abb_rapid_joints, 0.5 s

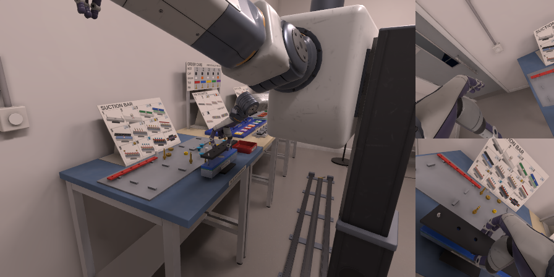R joints 53 51 -79 131 26 -77 71, 438 -129 948, -1 1 -100, 98 19 -1, 44, tips 15 17 124, 24 76 125, 6 76 125, -10 42 56, -22 42 51. L joints 157 73 -101 122 98 -115 70, 354 353 1378, 0 0 -100, -88 -48 0, 96, tips 15 12 123, 21 -106 124, 4 -106 125, -13 -107 122, -28 -104 102. Torso joints 782. Base. Camera -115 624 1257, 62 -74 -28, -77 -64 1
T_ROB_R: MoveAbsJ [52.6,50.6,-78.8,131.3,26.5,-77.1,71.1], vmax, fine, tool0;
T_ROB_R: g_MoveTo 44.0;
T_ROB_R: Set_thumb [14.8,17.2,124.2];
T_ROB_R: Set_index [23.6,76.0,125.5];
T_ROB_R: Set_middle [6.0,76.3,124.9];
T_ROB_R: Set_ring [-10.0,42.4,56.1];
T_ROB_R: Set_little [-21.8,41.6,51.3];
T_ROB_L: MoveAbsJ [157.4,72.8,-101.2,122.0,98.2,-115.1,70.2], vmax, fine, tool0;
T_ROB_L: g_MoveTo 96.0;
T_ROB_L: Set_thumb [15.0,12.0,123.1];
T_ROB_L: Set_index [21.1,-105.7,124.2];
T_ROB_L: Set_middle [4.0,-106.2,125.3];
T_ROB_L: Set_ring [-12.5,-106.9,121.5];
T_ROB_L: Set_little [-28.1,-104.4,102.2];
Set_torso [782.4];
Set_base [0.0,0.0,0.0];

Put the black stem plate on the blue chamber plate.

T_ROB_R: MoveAbsJ [52.4,50.5,-78.9,131.1,26.2,-77.0,71.0], vmax, fine, tool0;
T_ROB_R: g_MoveTo 29.5;
T_ROB_R: Set_thumb [18.0,47.7,115.8];
T_ROB_R: Set_index [22.2,59.1,122.1];
T_ROB_R: Set_middle [5.5,61.4,120.1];
T_ROB_R: Set_ring [-10.5,41.9,56.5];
T_ROB_R: Set_little [-21.2,40.8,52.0];
T_ROB_L: MoveAbsJ [157.5,72.9,-101.2,122.0,98.2,-115.2,70.2], vmax, fine, tool0;
